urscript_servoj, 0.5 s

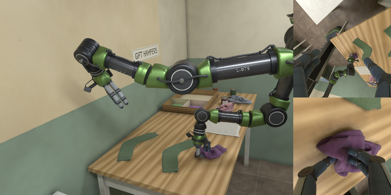R joints -21 10 88 13 -87 127, 492 -80 805, -10 -38 -92, -23 -89 40, 26, tips 0 -22 145, 12 21 146, -12 22 146. L joints 16 75 39 38 -109 150, 716 330 1217, -42 -21 -88, 76 -62 -21, 100, tips 0 59 145, 12 -58 147, -12 -58 147. Torso joints 653. Base. Camera 163 1040 1500, 49 -82 -29, -87 -49 -8
servoj([-0.3741, 0.1710, 1.5324, 0.2331, -1.5263, 2.2112]) # right
rq_move(203) # right
set_thumb([0.000, -0.022, 0.145]) # right
set_index([0.012, 0.021, 0.146]) # right
set_middle([-0.012, 0.022, 0.146]) # right
servoj([0.2878, 1.3011, 0.6766, 0.6618, -1.8958, 2.6161]) # left
rq_move(54) # left
set_thumb([0.000, 0.059, 0.145]) # left
set_index([0.012, -0.058, 0.147]) # left
set_middle([-0.012, -0.058, 0.147]) # left
set_torso([0.653])
set_base([0.000, 0.000, 0.0000])

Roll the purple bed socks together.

servoj([-0.4072, 0.1985, 1.4861, 0.1507, -1.5579, 2.2408]) # right
rq_move(255) # right
set_thumb([0.000, -0.013, 0.146]) # right
set_index([0.012, 0.012, 0.147]) # right
set_middle([-0.012, 0.013, 0.147]) # right
servoj([0.2876, 1.3009, 0.6775, 0.6625, -1.8964, 2.6170]) # left
rq_move(52) # left
set_base([0.000, 0.000, -0.0002])
